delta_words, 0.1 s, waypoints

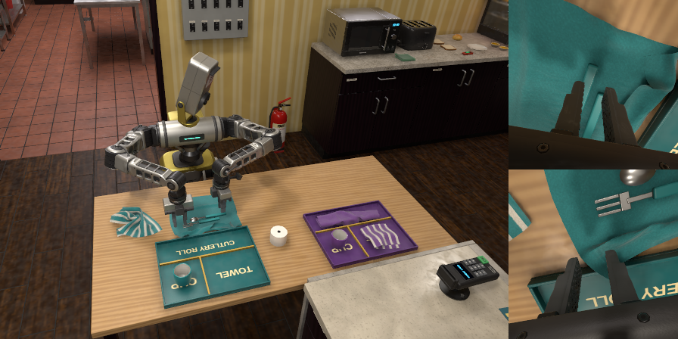R -251 1112 1163, 0 100 -1, 95 0 30, 28. L -91 1129 1283, 0 100 1, 39 1 -92, 21. Base. Camera 1178, 2 58 81, 100 -4 0

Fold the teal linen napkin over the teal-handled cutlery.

R right 1 away 1 tipaway 0 L right 4 up 4 near 6 ccw 7
